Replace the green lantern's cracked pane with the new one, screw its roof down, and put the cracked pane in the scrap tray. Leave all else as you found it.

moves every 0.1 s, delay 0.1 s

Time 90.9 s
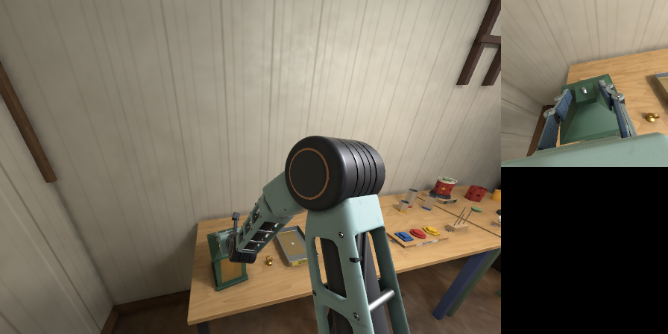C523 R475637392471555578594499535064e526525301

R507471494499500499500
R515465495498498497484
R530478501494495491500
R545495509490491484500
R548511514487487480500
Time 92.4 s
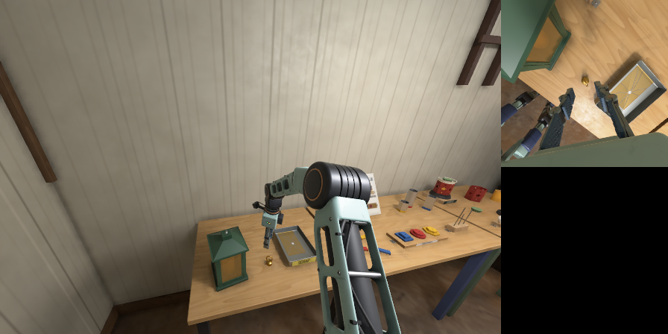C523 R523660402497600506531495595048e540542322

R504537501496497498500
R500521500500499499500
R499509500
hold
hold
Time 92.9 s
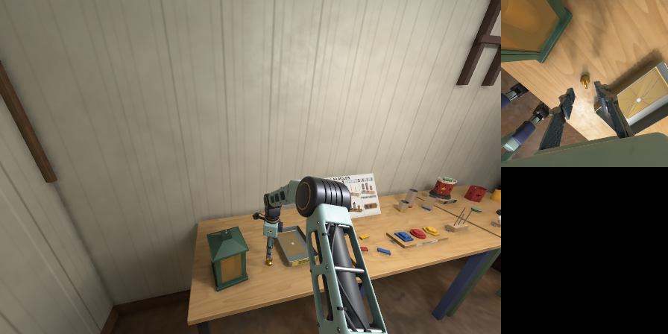C523 R524673403500600499525500597048e539554332

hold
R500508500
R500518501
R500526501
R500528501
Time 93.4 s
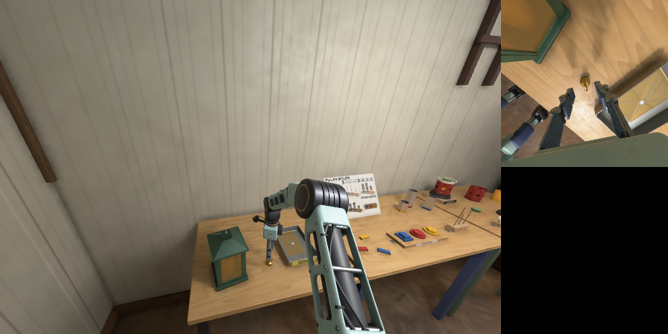C523 R524679403500600500525500597048e539556333

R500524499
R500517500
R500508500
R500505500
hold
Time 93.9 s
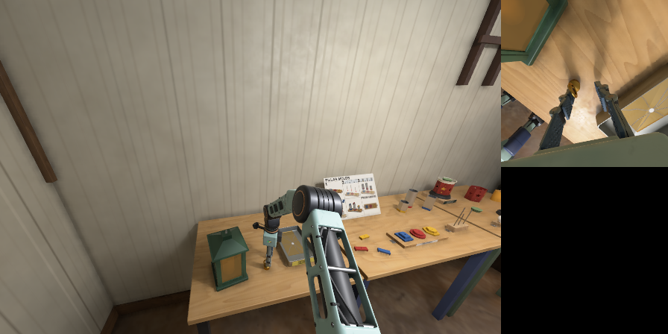C523 R524688403500600500525500597049e539562336

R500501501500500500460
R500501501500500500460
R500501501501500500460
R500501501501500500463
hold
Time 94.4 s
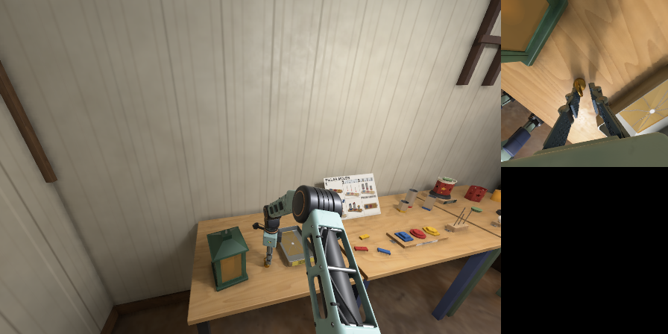C523 R524688403500600500525500597016e539563337

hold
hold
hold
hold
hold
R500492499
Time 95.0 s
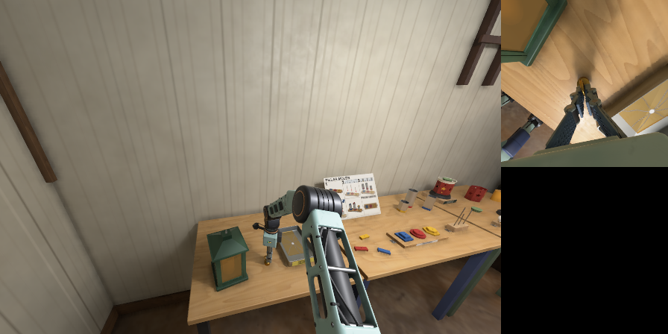C523 R524688403500600500525500597005e539563336

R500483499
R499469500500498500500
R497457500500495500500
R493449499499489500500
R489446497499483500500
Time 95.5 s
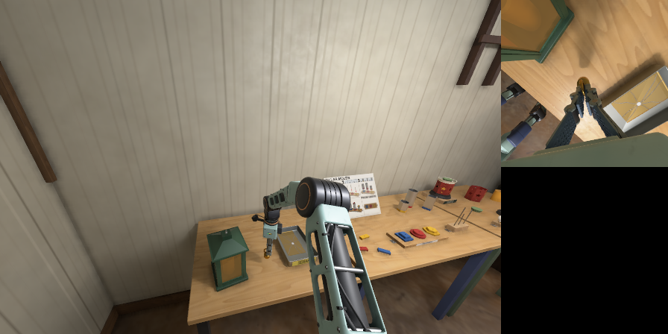C523 R523673403500600501520499598005e539555332

R484446497500479500500
R479447496500477500500
R473450495499477500500
R469453494499477500500
R466457493500477500500
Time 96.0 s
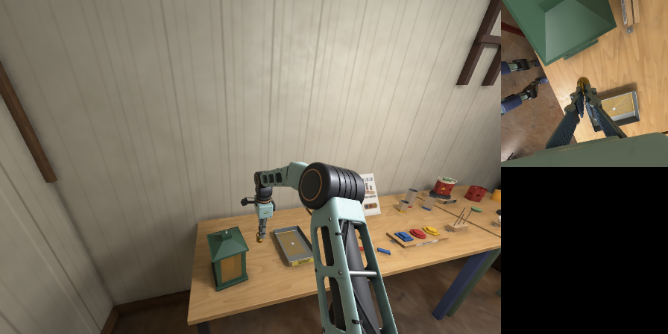C523 R512644401500600500479500598005e538543324

R463459493500477500500
R458463492500476500500
R456468492500477500500
R451472490500480500500
R451479490500485500500
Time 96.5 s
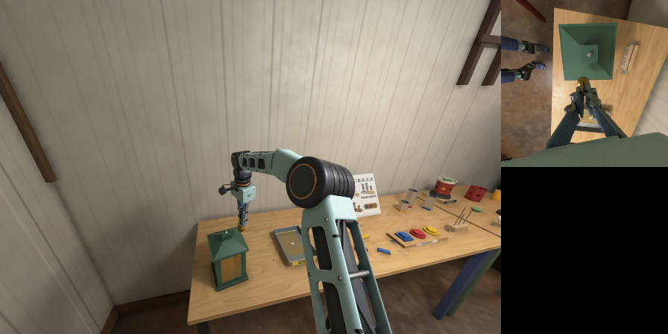C523 R492625397500600500442500581005e531539320

R460493492500491500500
R472504495500496500500
R485507497
R496505499500500501500
hold
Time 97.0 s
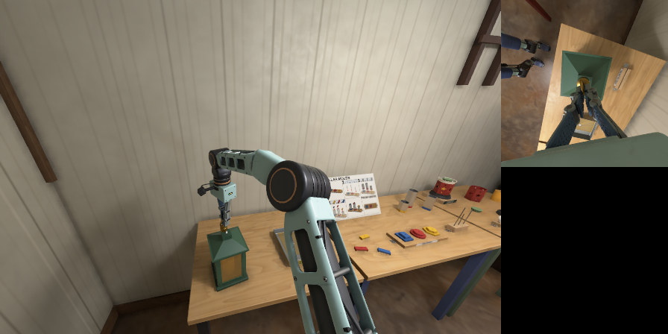C523 R474622393501600500430500571005e522541321

hold
hold
hold
R500501501
R501503502
R502504502
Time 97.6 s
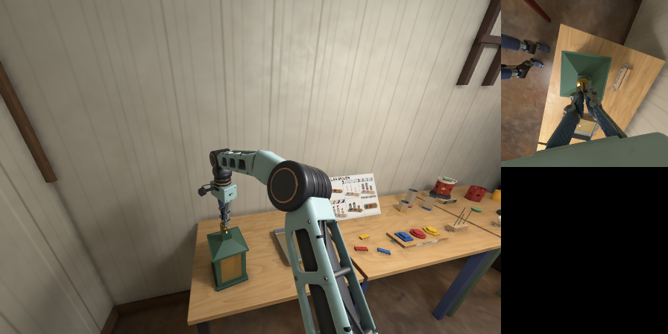C523 R474623394500600500430500571005e522541321

R503505502
R501505501
R500505500
R500505500
R500508500
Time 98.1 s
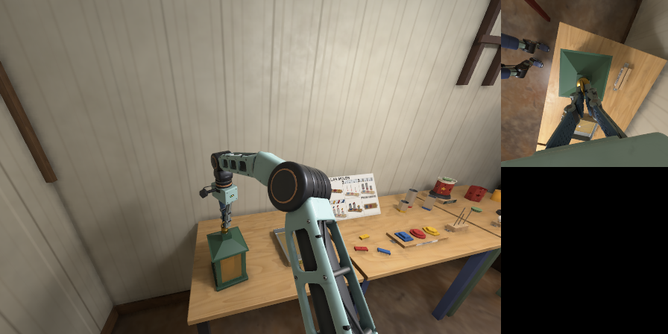C523 R475625394500600500430500571005e523542322

R500500500
hold
hold
hold
hold
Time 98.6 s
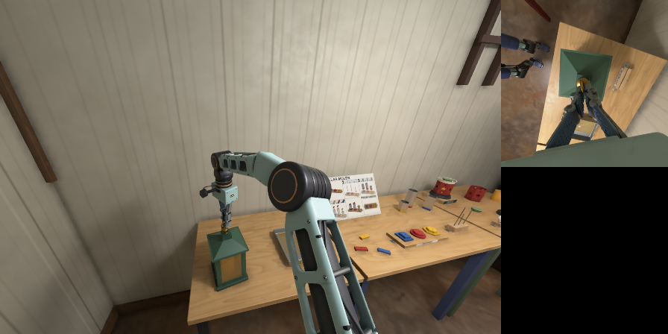C523 R475624394500600500430500571005e523542322

R500497500
R500494500
R499494500
R499496500
hold
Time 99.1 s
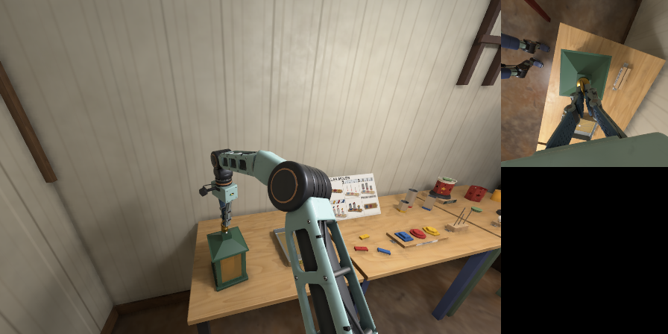C523 R474623394500600500430500571005e523542321

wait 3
R501500500
R502502501
R503504501
R502505500
R501505500
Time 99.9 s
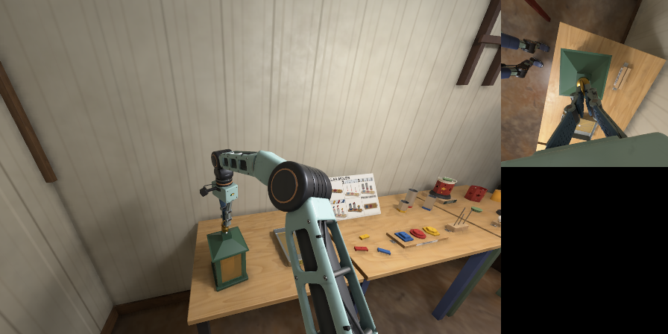C523 R475623395500600500430500571005e523542322

R500505500
R500506500
R500508500
R500500501
hold
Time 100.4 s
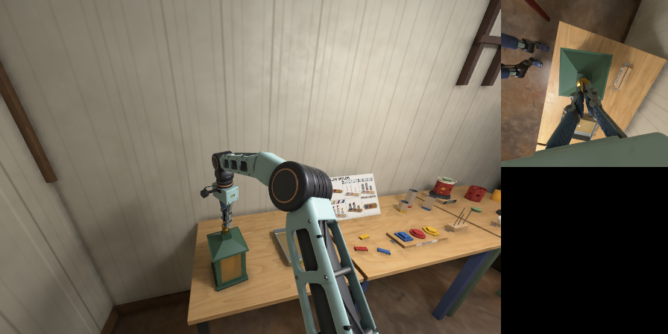C523 R475625395500600501430499571005e523542322

hold
hold
hold
R500500500
R500501500
R500502500
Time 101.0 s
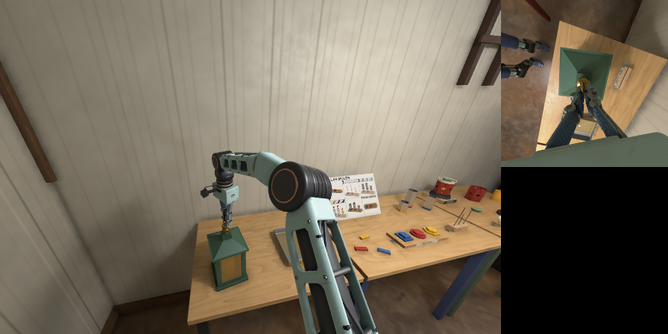C523 R475625395500600500430500571005e523542322

R499503500
hold
hold
R499500499
R499501499
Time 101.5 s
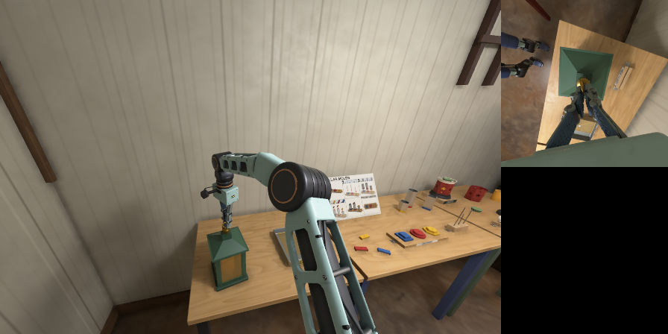C523 R476626395500600500430500571005e523542322

hold
R499502500
hold
hold
R499502500
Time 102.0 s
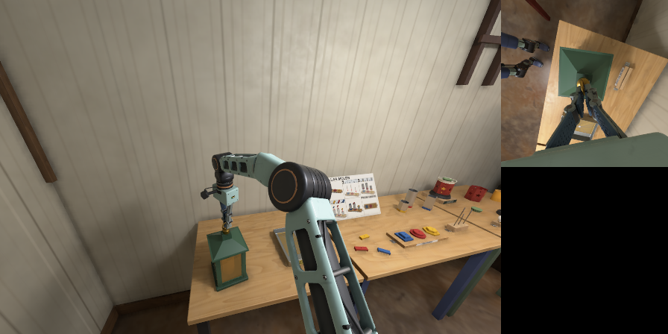C523 R475626395500600500430500571005e523542322

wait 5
R500502500
hold
R500502499
R499502500
hold
R499503500
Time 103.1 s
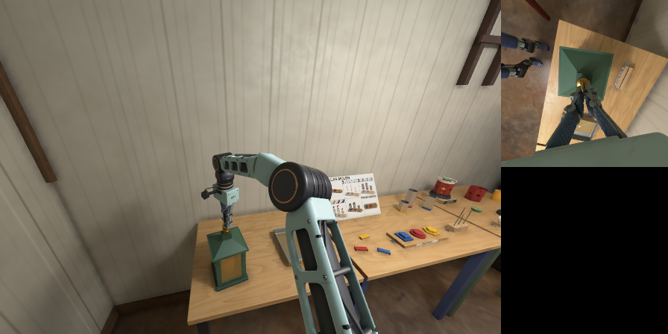C523 R476626395500600500430500571005e523542322

hold
R500503500
R499503500
R498502499
hold
R499502501
hold
R500503501
hold
R500502501
R499502501
hold
R500502501
R500502500
R499503499
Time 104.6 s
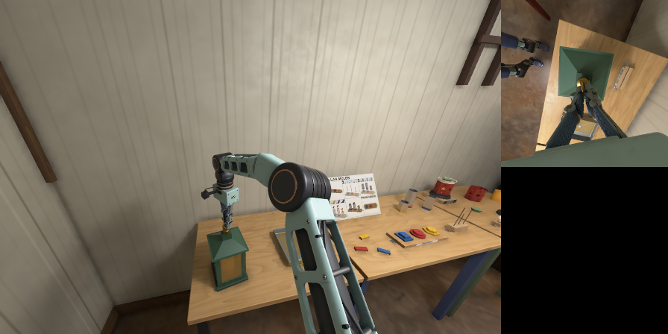C523 R476626395500600500430500571005e523543323

hold
R499502498
R498502497
R497502497
R496502497
R495503497
hold
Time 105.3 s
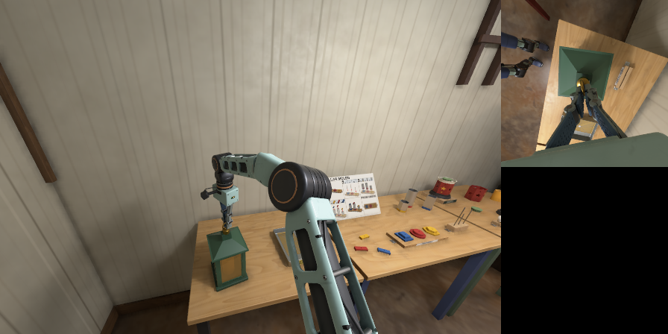C523 R476626395500600501430500572005e523542322

R496502498
R497502499
R498502500
R499502500
R500502500
hold
R501503501
hold
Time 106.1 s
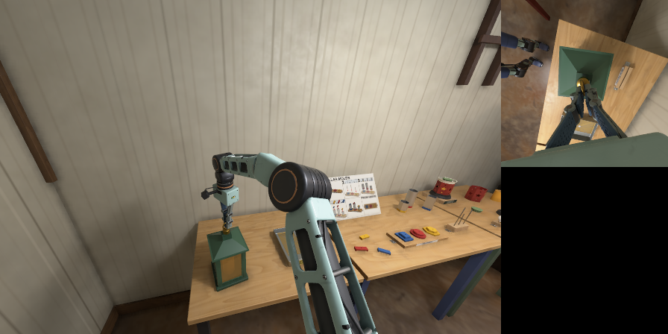C523 R476626395500600500430500571005e523542322

R502502501
R501502501
R501502502
R502503503
hold
R503502504
hold
